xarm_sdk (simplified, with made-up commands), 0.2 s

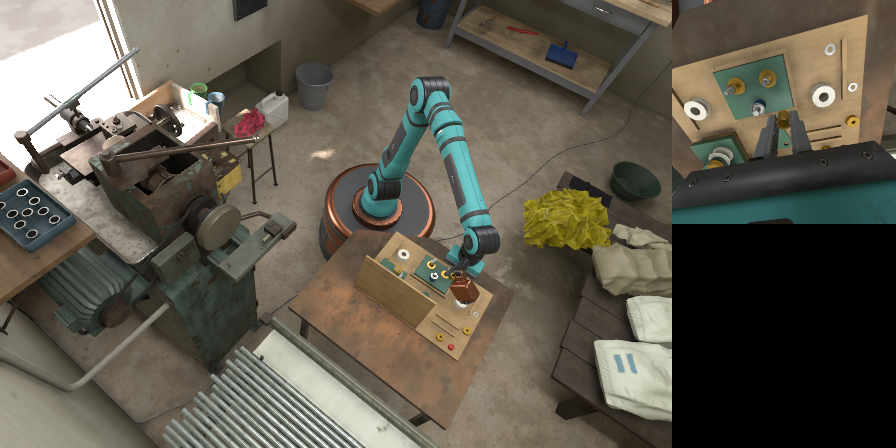R 480 464 917, 1 0 -100, 1 100 0, 17. Base. Camera 1303 383 2077, -52 -25 -82, -58 80 13
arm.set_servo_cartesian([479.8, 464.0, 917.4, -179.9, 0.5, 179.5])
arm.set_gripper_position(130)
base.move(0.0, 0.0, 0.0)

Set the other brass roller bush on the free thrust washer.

arm.set_servo_cartesian([444.0, 445.9, 913.0, -179.9, 0.0, 179.5])
arm.set_gripper_position(0)
base.move(0.1, 0.0, 0.0)
